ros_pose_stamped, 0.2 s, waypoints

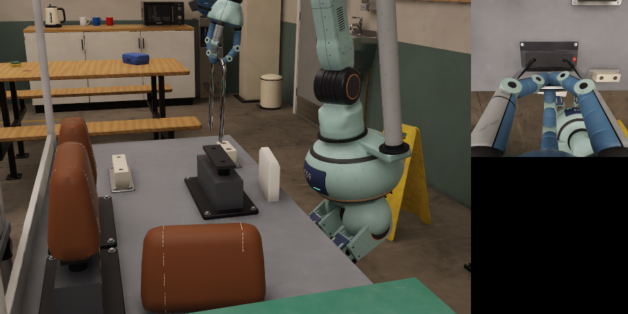R 427 146 390, 26 -3 -96, -56 -82 -13, 5, tips 0 -7 146, 5 3 146, -15 9 146. Base. Camera 853 1421 566, -34 -89 -31, -94 35 1
pose: {position: {x: 0.4275, y: 0.1462, z: 0.3904}, orientation: {x: -0.945, y: 0.300, z: -0.131, w: 0.025}}
gripper: {position: 0.0046}
thumb: {thumb_x: 0.0000, thumb_y: -0.0072, thumb_z: 0.1461}
index: {index_x: 0.0054, index_y: 0.0026, index_z: 0.1463}
middle: {middle_x: -0.0152, middle_y: 0.0091, middle_z: 0.1464}
base: {forward: 0.0000, left: 0.0000, turn_left: 0.000}

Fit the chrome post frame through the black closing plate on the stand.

pose: {position: {x: 0.4237, y: 0.1476, z: 0.3824}, orientation: {x: -0.945, y: 0.300, z: -0.129, w: 0.026}}
gripper: {position: 0.0004}
thumb: {thumb_x: 0.0000, thumb_y: 0.0017, thumb_z: 0.1411}
index: {index_x: -0.0084, index_y: -0.0047, index_z: 0.1379}
middle: {middle_x: -0.0008, middle_y: 0.0006, middle_z: 0.1389}
base: {forward: -0.0006, left: 0.0004, turn_left: 0.000}
